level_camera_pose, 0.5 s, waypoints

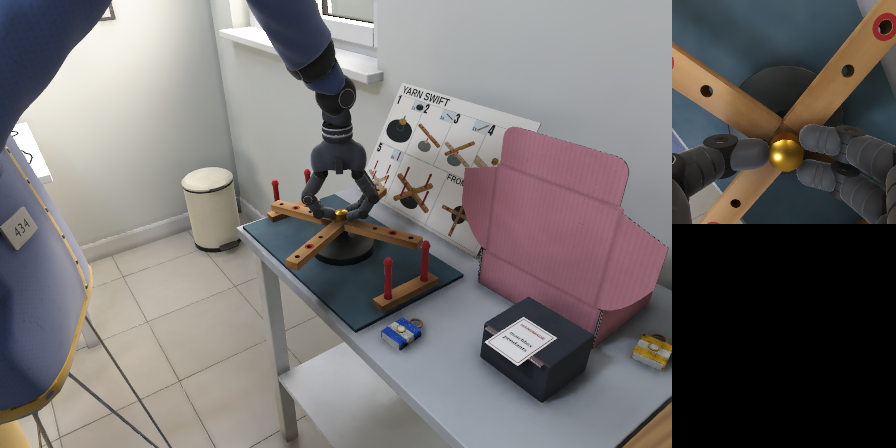R -13 530 938, 0 100 0, 100 0 3, 21, tips 0 -23 158, 15 21 160, -15 22 159. Base. Camera 617, -2 50 86, 100 4 0
R497633484500600500600500503021t500500500i500500500m500500500 B500500500

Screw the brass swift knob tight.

R497633484500600500599500486017t500502498i500495499m500495500
